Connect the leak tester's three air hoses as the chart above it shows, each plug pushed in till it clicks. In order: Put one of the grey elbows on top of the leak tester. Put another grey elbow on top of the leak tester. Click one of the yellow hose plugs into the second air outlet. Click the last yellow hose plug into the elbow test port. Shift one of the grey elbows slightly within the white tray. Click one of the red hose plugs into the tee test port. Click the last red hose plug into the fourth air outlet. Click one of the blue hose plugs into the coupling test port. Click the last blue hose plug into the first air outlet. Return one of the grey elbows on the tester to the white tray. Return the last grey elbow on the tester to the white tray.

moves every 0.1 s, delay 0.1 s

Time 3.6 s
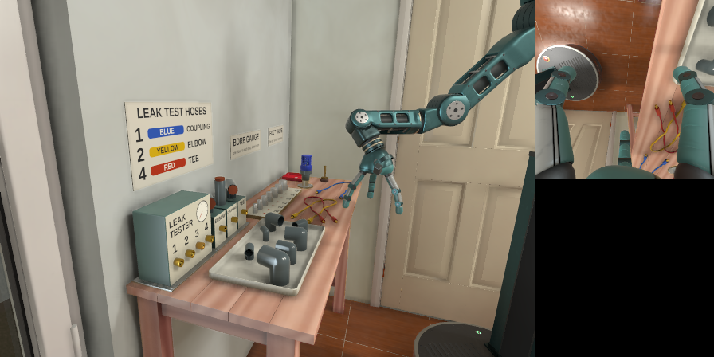C514 R580573470497600500431498572148t500416653i573542653m427542653e634505484

hold
R500500500500502501500t500506500i495497500m505497500
R500500501499505501500t500512500i490494500m510494500
R500500501499509502500t500511500i490494500m510494500
R501499501499513504500t500509500i491495500m509495500
R502499501499515505500t500506500i491495500m509495500
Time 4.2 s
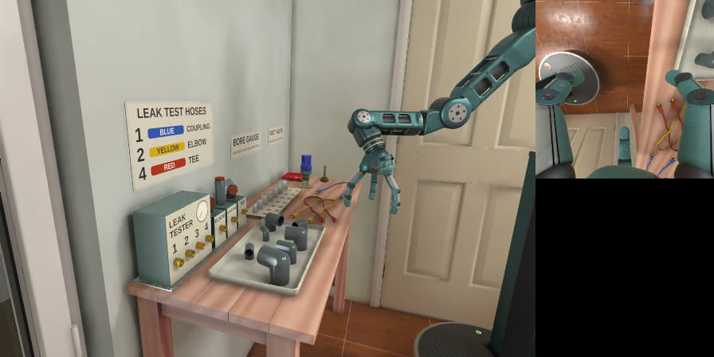C514 R580572470495600499439497579127t500428653i562536653m438536653e636507484

R501500501500516505500t500505500i491495500m509495500
R501500501500513504500t500505500i491495500m509495500
R501500500500509503500t500507500i491495500m509495500
R500500500500506502500t500508500i490494500m510494500
Rt500508500i490494500m510494500
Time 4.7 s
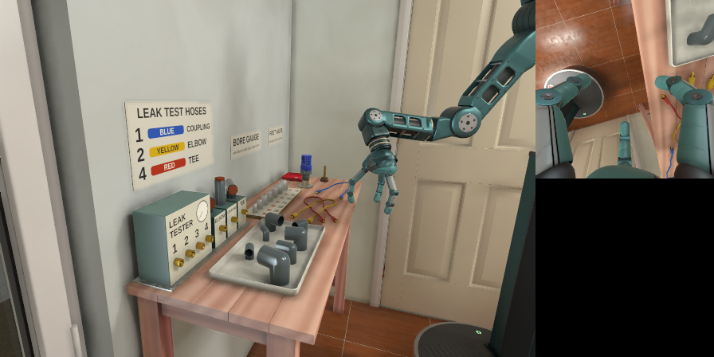C514 R580572471487599501459494591100t500438653i549528653m451528653e646513485

Rt500508500i490494500m510494500
Rt500508500i490494500m510494500
Rt500508500i495497500m505497500
Rt500510500i495497500m505497500
Rt500512500
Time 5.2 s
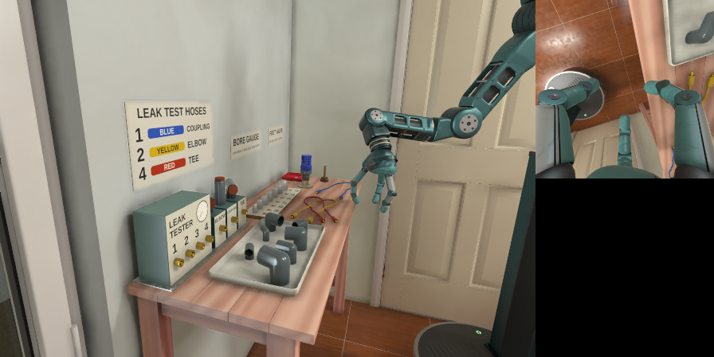C514 R580572471487599501460494592071t500451653i536521653m464521653e646514485

R500498500t500503499i494497499m506497499
R500492500t500511497i483490495m517490495e499492500
R500486500t500502500i499499500m501499500e499484500
R500484500t500503501i504503501m496503501e500482500
R501488500t500499501e500487500
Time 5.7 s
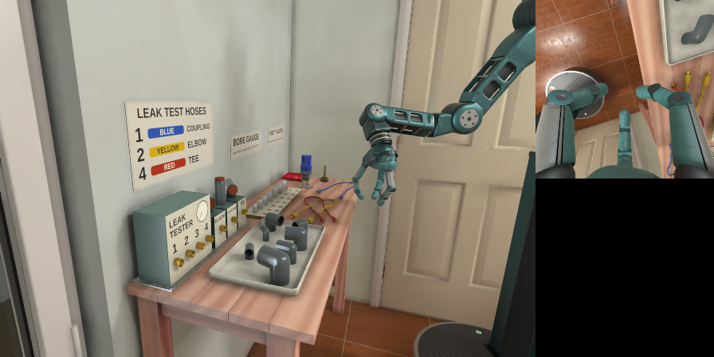C514 R580568471487599501460494592049t500462652i527515651m473515651e646511485

hold
R500499500
hold
hold
hold
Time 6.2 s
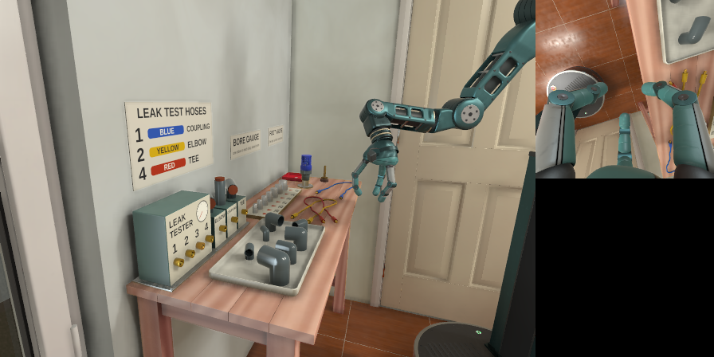C514 R580566471487599501460494592058t500462652i532519653m468519653e646507485

hold
B506500502
B514500505
B524500509
B533500512
B542501515
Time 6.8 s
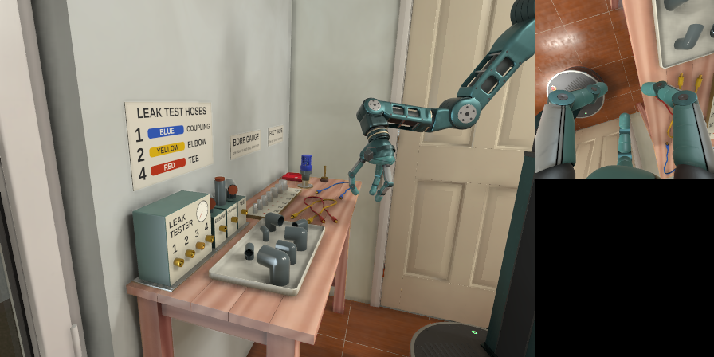C514 R575565469486599501459493591058t500462652i532519653m468519653e641507484

R497502500 B549501518
B555501518
B560501519
B563501522
B566502524
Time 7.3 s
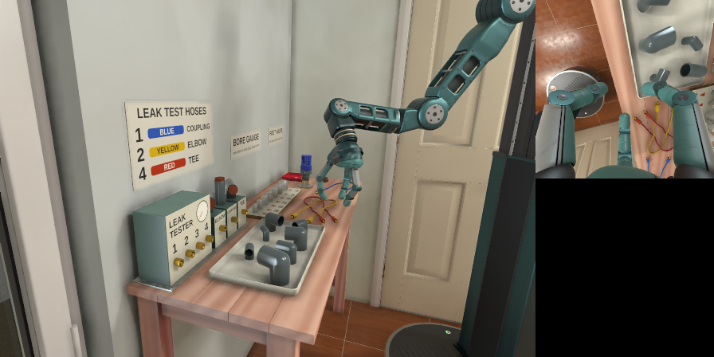C514 R548565459487599500453493588058t500462652i532519653m468519653e613507478

B568502524
B568501522
R500500499 B567501521
B564501523
B559501522
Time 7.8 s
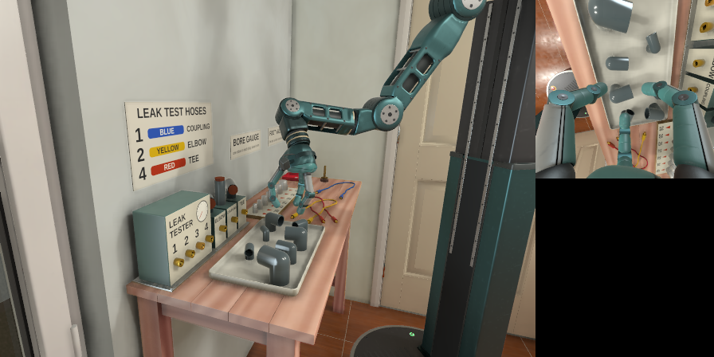C514 R514566442487599499446494584058t500462652i532519653m468519653e577507468

B553501519
B547501516
R502499501 B541501514
B532501511
B522501507
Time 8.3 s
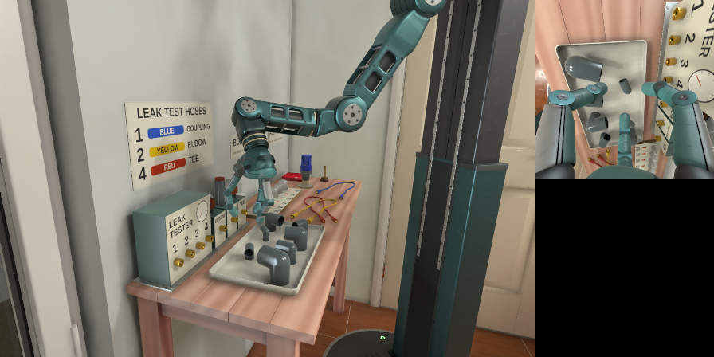C514 R489566427487599498440494579058t500462652i532519653m468519653e550507457

B513500503
hold
hold
hold
hold
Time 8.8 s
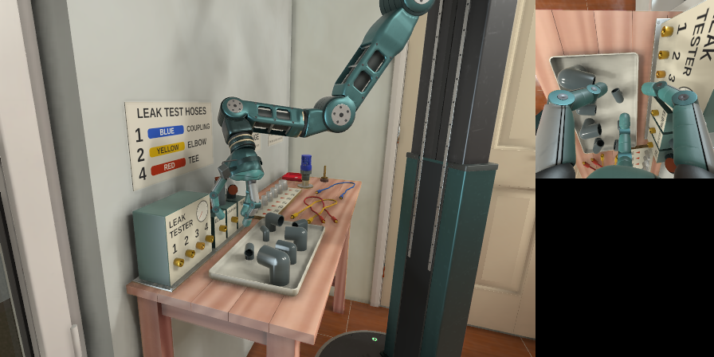C514 R484566424487599498439494579058t500462652i532519653m468519653e544507455

hold
R504501506500502500500t500501500i499499500m501499500
R513501514500505501500
R522501524501508502500t500508498i489494497m511494497
R529501531501510502500t500502500i498499500m502499500
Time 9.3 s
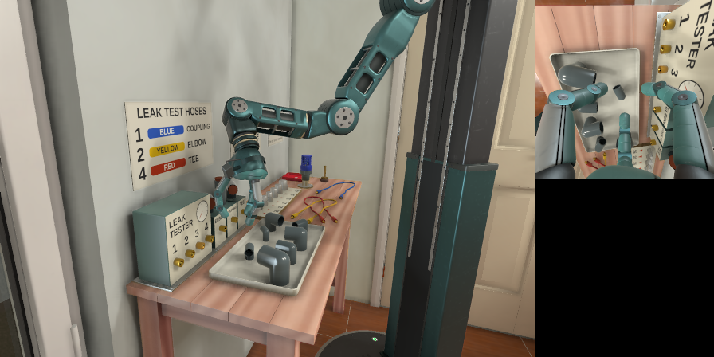C514 R486566427486599498441493581057t500463652i532518652m468518652e548510456

R533501536502512502500t500504500i495497499m505497499
R534502538502513502500t500512497i486492495m514492495
R533504538502514502500t500500501i502501501m498501501
R534506538503514501500t500496501
R534510538503513501500
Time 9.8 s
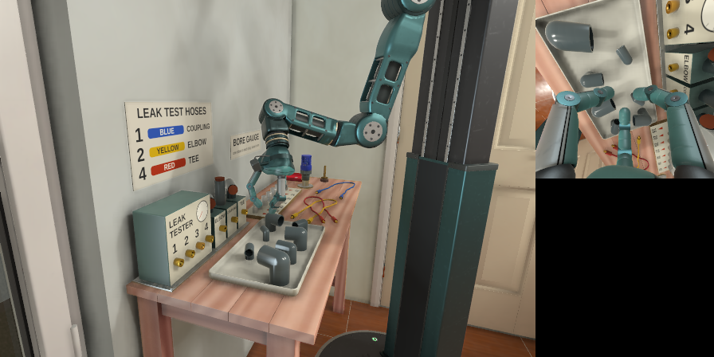C514 R503567446482598504461489592031t500473651i520511650m480511650e572519464

R533514537503513501500
R532519536503513501500
R531523534503512500500
R527524530504510500500
R523524526503509500500
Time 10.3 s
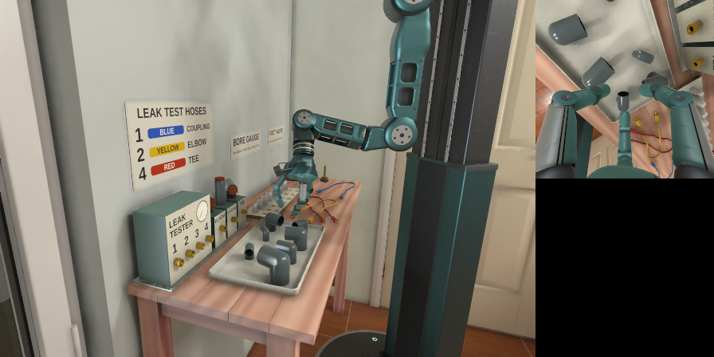C514 R521575467483598513485484598049t500467652i529517653m471516653e593521465

R518519519502507500500
R512513512502505500500
R506507506
hold
hold
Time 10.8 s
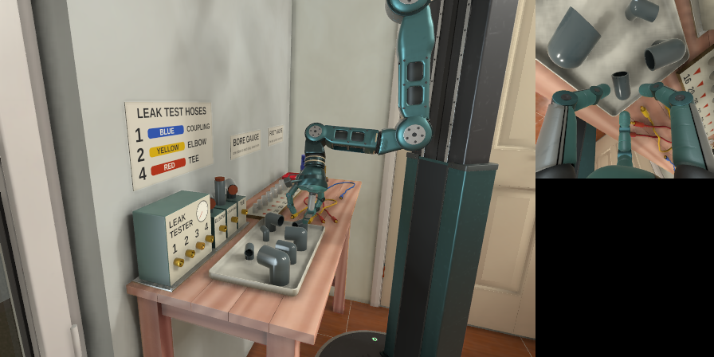C514 R530584476485597519496481598050t500467652i529517653m471517653e600520462

hold
R499507501
R500515502500501500500
R500518502
R499518501500501500500
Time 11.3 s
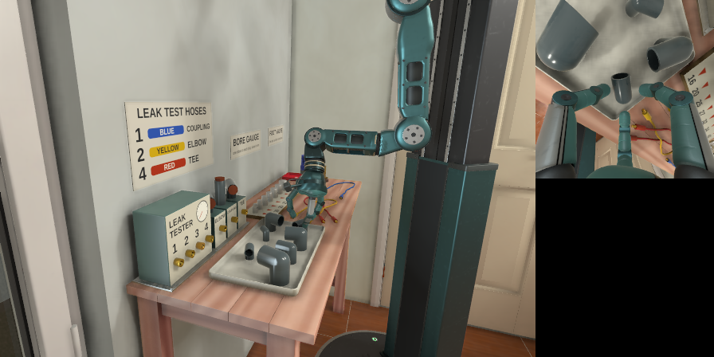C514 R530589477485597519497481598050t500467652i529517653m471517653e600520462

R499516501
R499514501
R500508501
hold
hold
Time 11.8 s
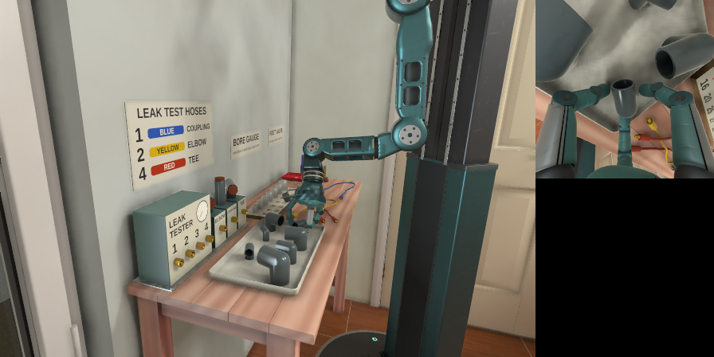C514 R530595477485597519498480598050t500467652i529517653m471517653e598520462

Rt500502500i497498500m503498500
Rt500508500i493496500m507496500
Rt500511500i489494500m511494500
Rt500503500i498499499m502499499
Rt500508497i489494495m511493495
Rt500518492i477487487m523487487
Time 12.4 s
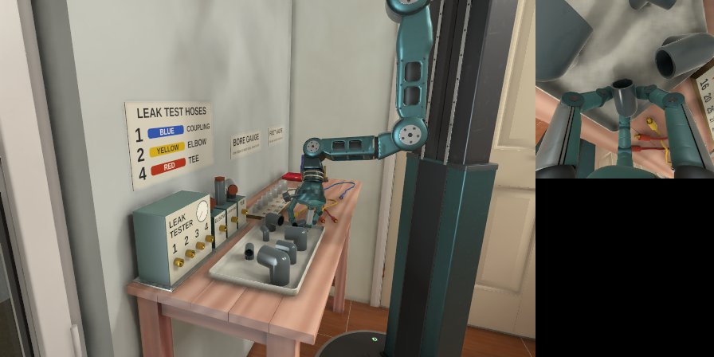C514 R530595477485597519498481598032t500475652i521512653m479512653e598520462

Rt500527486i468481478m532481478
Rt500528485i468481478m532481477
hold
hold
R500493499i469482478m531482478
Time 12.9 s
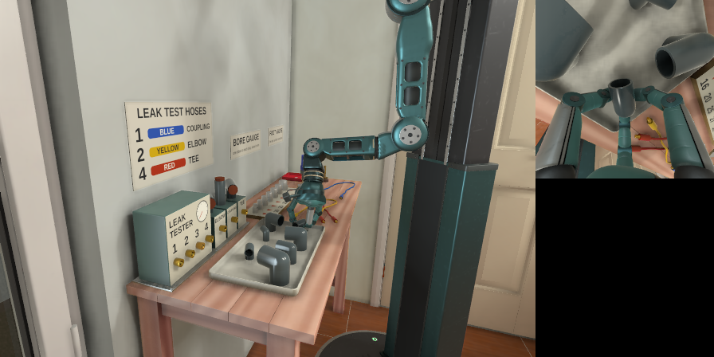C514 R530595477485597519498481598024t500478651i517510650m483510650e598520462

R500484499
R499473498
R496464495
R482465487t500527485i470482479m530482479
R467470479
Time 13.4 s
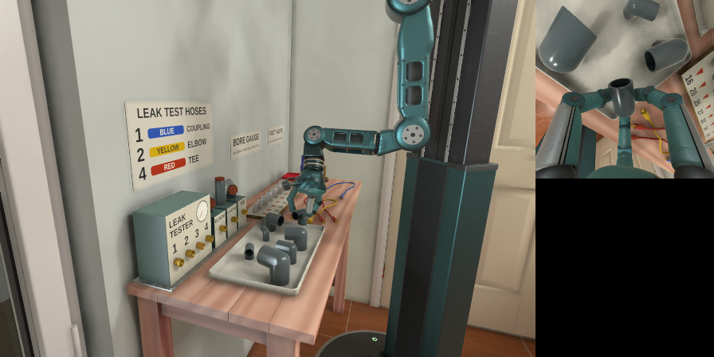C514 R529584476485597519498481598024t500478651i517510650m483510650e600520462

R459476475
R456480473
R456481472
R456481472i471482479m529482479
R456481473
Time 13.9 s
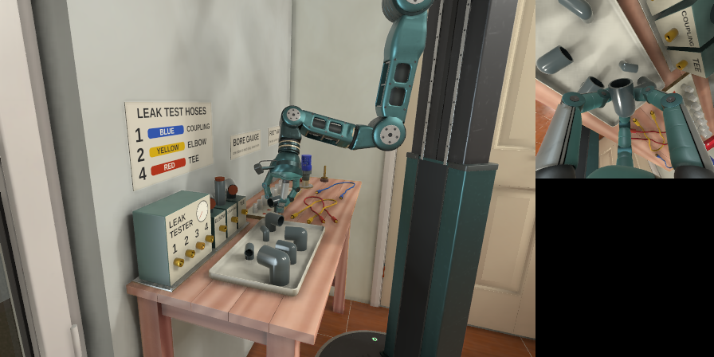C514 R508571462486597519498480598024t500478651i517510650m483510651e581520466

R456480473
R456481473i471482479m529482479
R456481473i471482479m529482479
R456481473i471482479m529481479
R456481473i471482479m529481479
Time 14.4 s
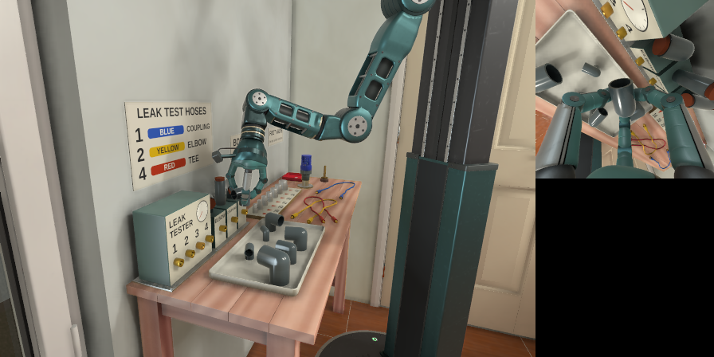C514 R483560447486597519498480598024t500478651i517510650m483510650e556514461

R456480473i471482480m529481479
R457480473i471482480m529481479
R457481473i471482480m529481479
R457482473i471481479m529481479
R463489478i471481479m529481479
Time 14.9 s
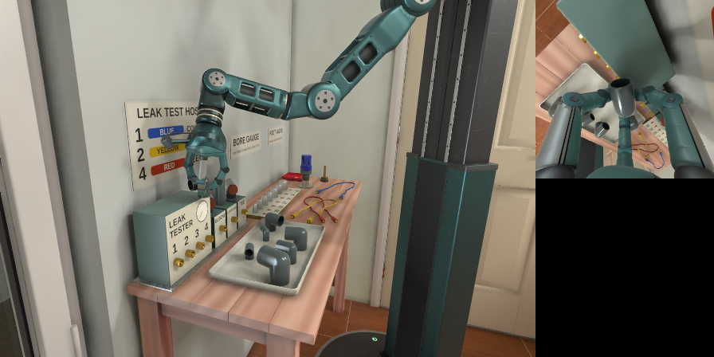C514 R459550432486597519498480598024t500478651i517510650m483510650e531497452

R471498483i472481480m529481479
R483507492i472481480m529481479
R494514499i472481480m529481479
R500516501i472481480m528481479
R501511501500501500500i472481480m528481479
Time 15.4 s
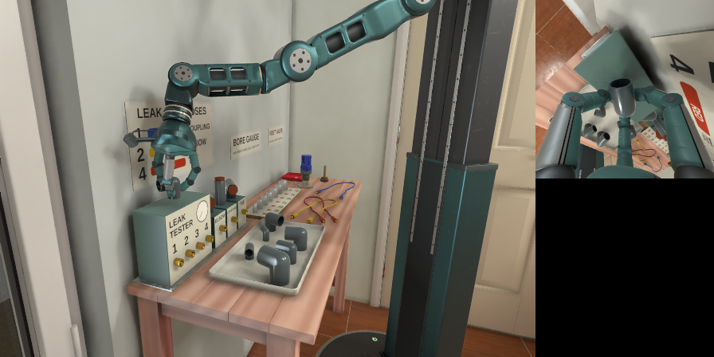C514 R446550424486597519498480598024t500478651i517510650m483510650e516476447

R501506501500501500500i472481480m528481479
Ri472481480m528481479
Ri472481480m528481479
Ri472481480m529480479
Rt500523488i475483484m525483483
Rt500510496i489492495m511492495
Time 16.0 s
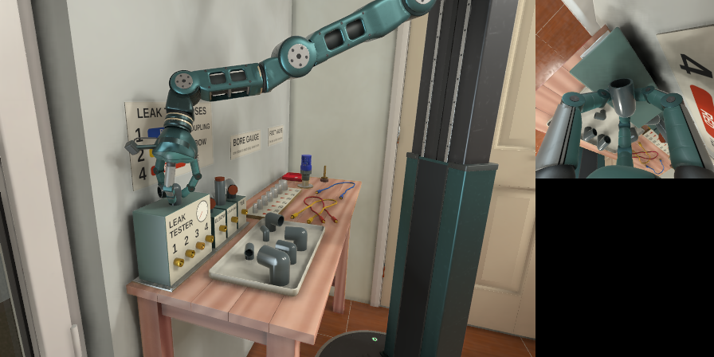C514 R446553425486597519499480598024t500478651i517510650m483510650e516475447

Rt500499500i499500500m500500501
Rt500499500i501500500m499500500
Rt500499500i501500499m499501499
Rt500499500i501501499m499501499
Rt500496500i503502500m496502500
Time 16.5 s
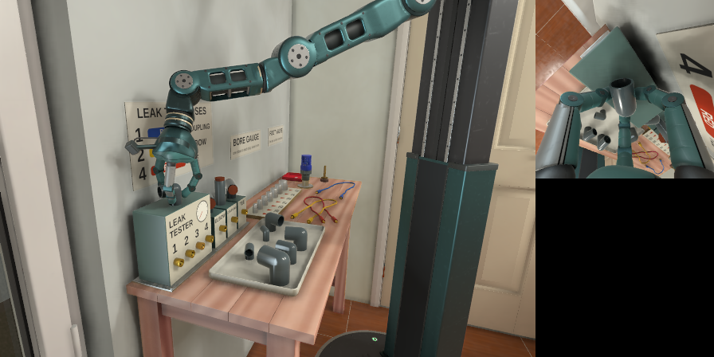C514 R446553425486597519499480598029t500475652i519511651m481511651e516475447

Rt500491500i509505501m491505501
hold
Rt500496501
hold
hold
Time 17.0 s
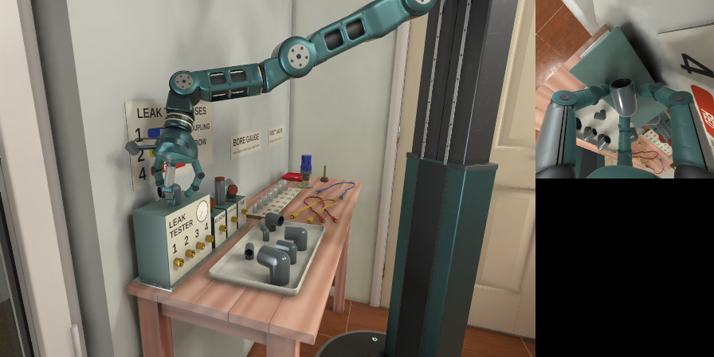C514 R446553425486597519499480598048t500467652i528516652m472516652e516475447

R499491499t500496500i504503500m495503500
R500481499
R506475504
R512473510
R520483519499500501500t500499500
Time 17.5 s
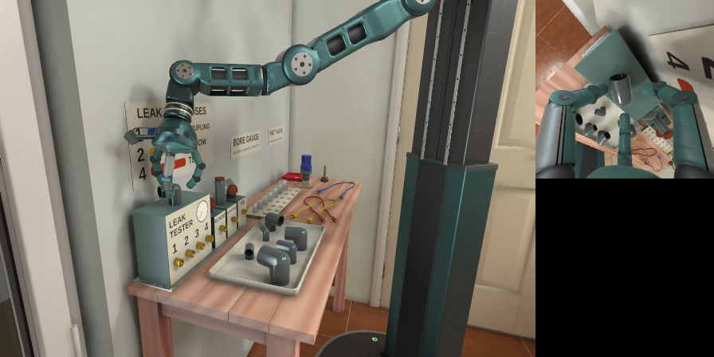C514 R447546425485597519499480598058t500463653i532519652m468519652e519481448

R529501529
R536514536499500501500
R536518538
R536519537
R535519536499500500500
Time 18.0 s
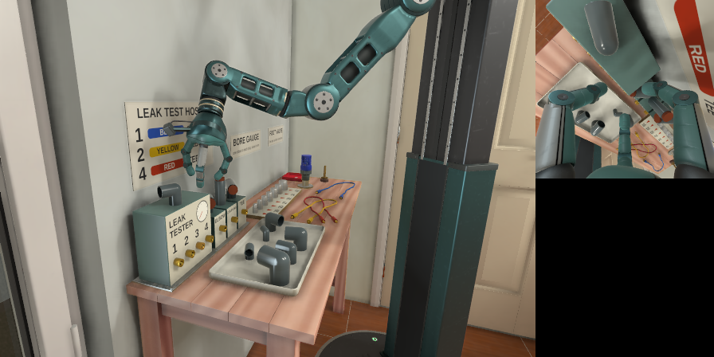C514 R462546441483597517499482598059t500462653i532519652m467519652e536502458

R535519536499500501500
R535519536
R536519537499500500500
R535518537499501501500
R536519537
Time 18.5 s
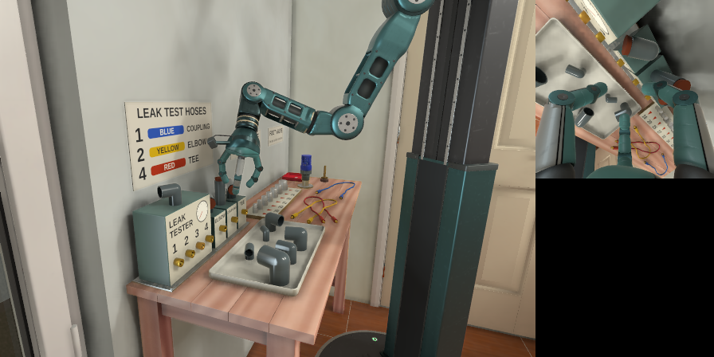C514 R482557461482597515499484599059t500462653i533519652m467519652e556514467

R535519537500500500500
R533520535499500500500
R530523531
R523528524500500500500
R514532515
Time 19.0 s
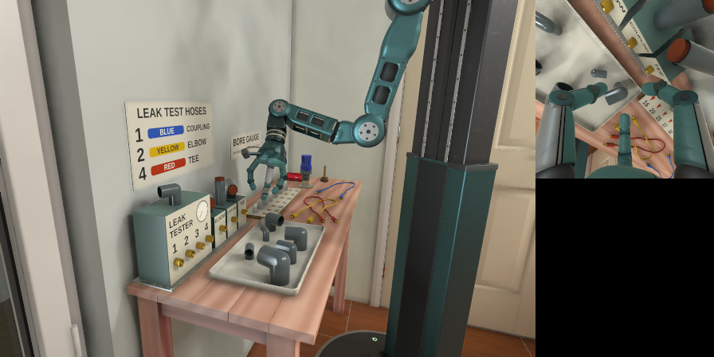C514 R500568480480597513500487599059t500462653i533519652m467519652e574519470

R507531507500500500500
R502525502
R500516500
hold
R500501499
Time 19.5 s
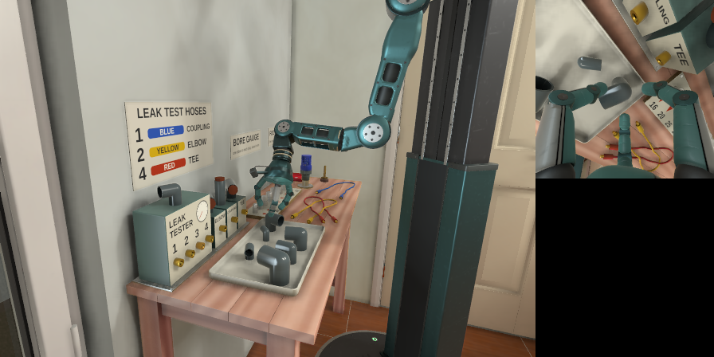C514 R504582485480597513500487599059t500462653i533519652m467519652e577520470

hold
hold
R500507501500502500500
R499515502500503500500
R499518502500503500500
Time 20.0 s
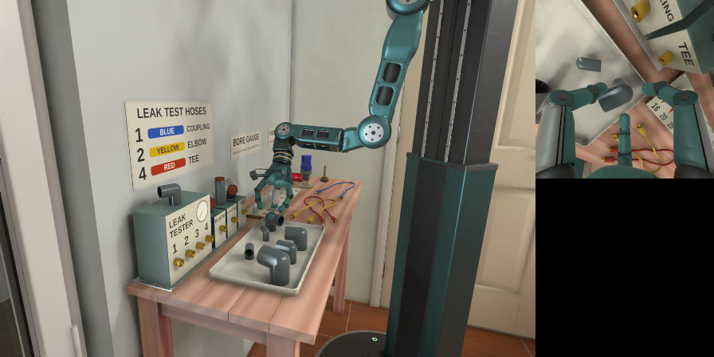C514 R504585485480597513501487599059t500462653i533519652m467519652e577520470

R499518501500503500500
R499517501
R499514501
R500507500
R500502500
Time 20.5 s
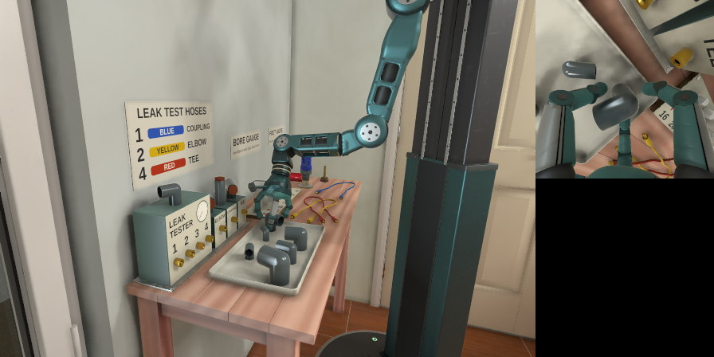C514 R504593485481597514504487599059t500462653i533519652m467519652e575519471

hold
Rt500503500i498499500m502499500
Rt500509500i493496500m507496500
Rt500512500i490494500m510494500
Rt500507500i491495500m510494500
Rt500505500i496498500m504498500
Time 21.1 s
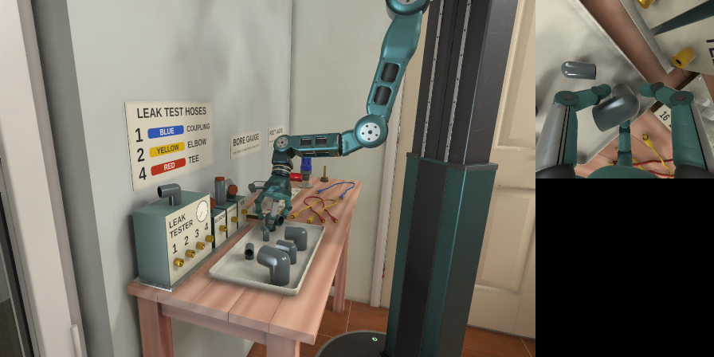C514 R504594485481597514504487599045t500470653i527516652m473516652e575519471

Rt500502500m501500500
Rt500512495i488493494m513492494
Rt500522490i476486487m526485486
Rt500519491i479488489m523486488
Rt500516493i483490492m520488490
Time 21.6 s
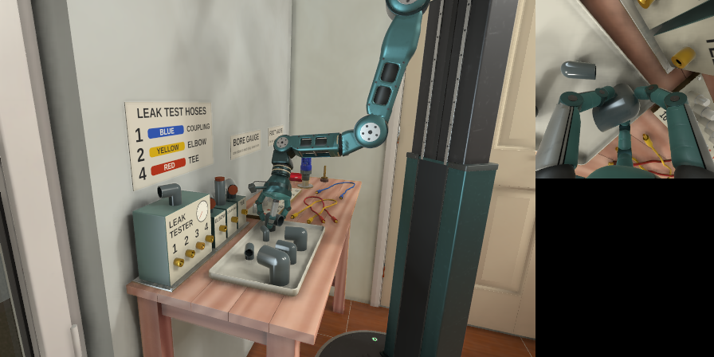C514 R504594485481597514504487599035t500474652i521512651m476514652e575519471

Ri484491492m519489490
Rm519489491
Rt500515494i484491493
R500498500
R500493499
R501485499
R502474499
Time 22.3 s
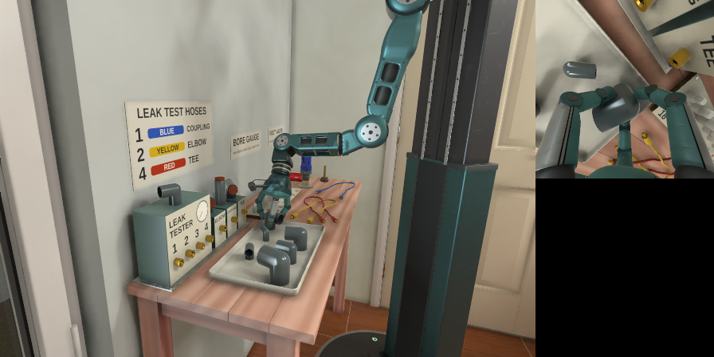C514 R504591485481597514504487599035t500474652i521512651m476514652e576519471

R501464498t500516493i484491492m519488490
R496457494t500518492i481489490m521487488
R488455490500499500500t500520491i479488489m524485487
R476461482t500521490i478487488m525485486
R467470474500499500500m525485486
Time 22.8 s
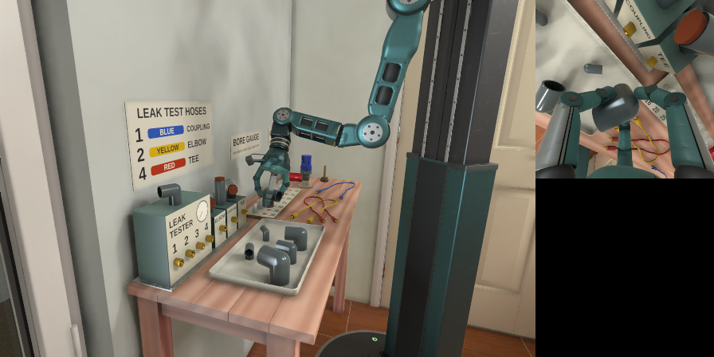C514 R501570482480597514504487599034t500474652i521512651m477513652e576520470

R463474470500498500500m525485486
R462474469m525485486
R462474470500499500500
R463474470500498500500
R464473470
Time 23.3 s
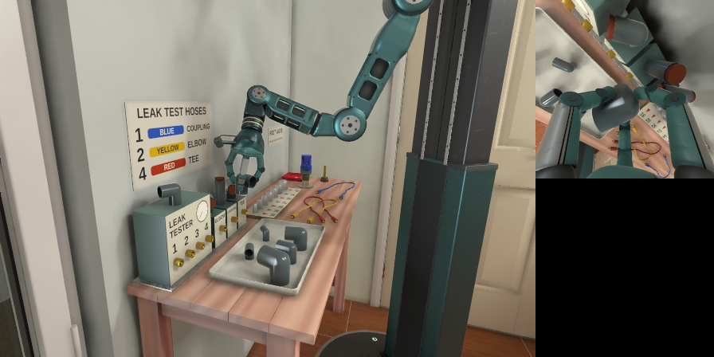C514 R480556465480597514501486599034t500475652i521512651m477513652e558515469

R463474470499498500500
R462474470
R463475471500499501500m525484486
R465478472500498501500m525484486
R470486475m525484485
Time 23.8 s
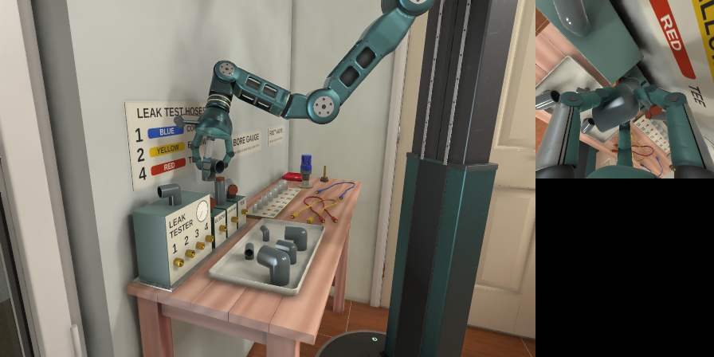C514 R460542449480597513498486599034t500475652i521512651m477513652e537503463

R479504484m525484485
R489521494m525484485
R496525499m525484486
R499520501m525484485
R501514501m525484485
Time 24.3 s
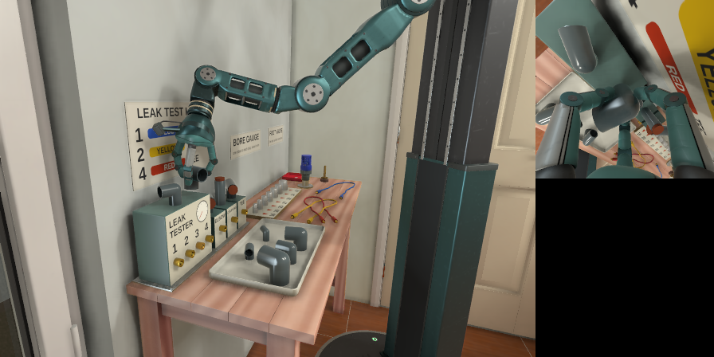C514 R452548443480597513497486599034t500475652i521512651m477513652e528495459

R501509501m525484485
R500504500m525484485
Rm525484485
Rm525484485
Rm525483485
Rt500516493i483490492m519487490
Rt500506498i494497498m507495497
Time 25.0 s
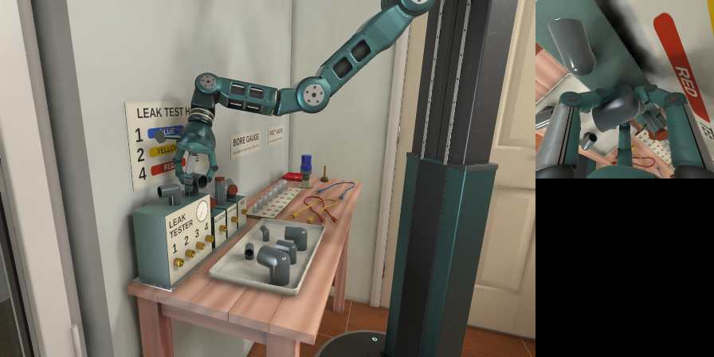C514 R452551443480597513497487599035t500474652i521512651m477513652e529495460

Rt500499500i501500500m499500500
Rt500499500
Rt500499500i501501500m499501500
Rt500498500i502501500m499501500
Rt500494500i505503500m495503500
Rt500490499i509505500m492505500
Rt500493500m494503500
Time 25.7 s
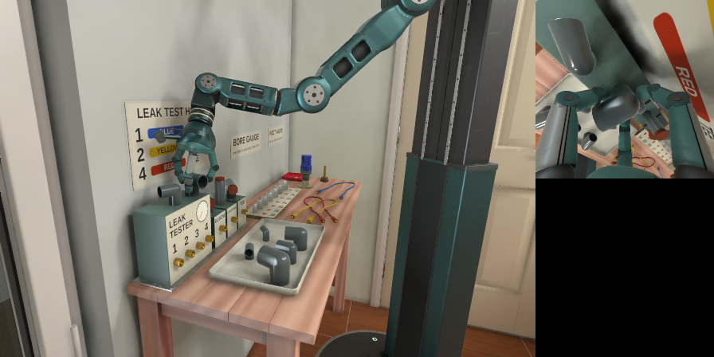C514 R452551443480597513497486599046t500468652i526515652m472516652e529495460

Ri505503501
hold
hold
R501491500
R502480499t500503500i497499500m502499500
R505471501500501501500t500508500i493496500m507496500
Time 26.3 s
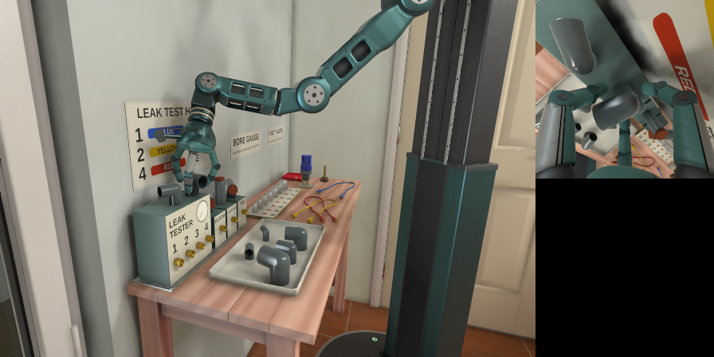C514 R452550443480597513497487599058t500462652i532519653m468519652e529496460

R511468505501502502500t500512500i489494500m510494500
R523477516504507505500t500510500m510494500
R535489526506511509500t500508497i490494496m509495497
R542499532508510511500t500502500i498499500m501500500
R543505534508506511500t500503499i496498499m503498499
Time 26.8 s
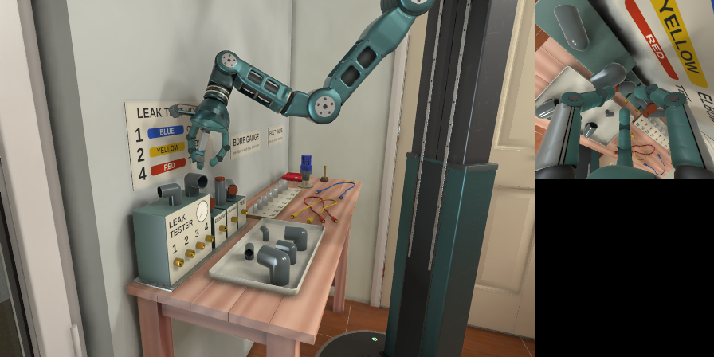C514 R461537449473594519508482598032t500476652i521512652m479512652e539505461

R540515533508499510500t500510497i487493495m513493495
R536524530507491509500t500501500i499499500m501499500
R530527526506486508500t500496502i505503502m496502502
R526528523505484507500
R525529522504484507500
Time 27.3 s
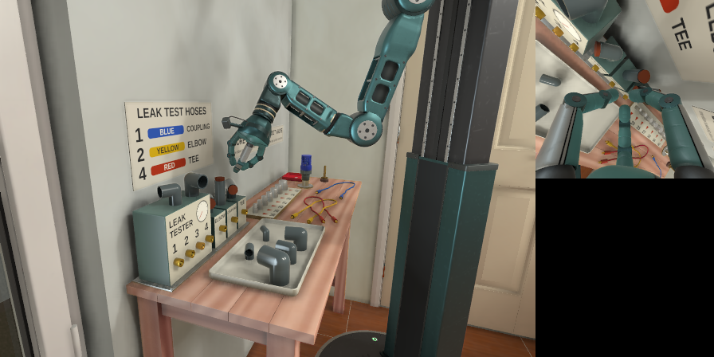C514 R482545467453584527505472596023t500479651i516509651m483510651e570518466

R526529522503484507500
R525528522503483507500
R525529523503483508500
R527530525502483508500
R529530528501483507500
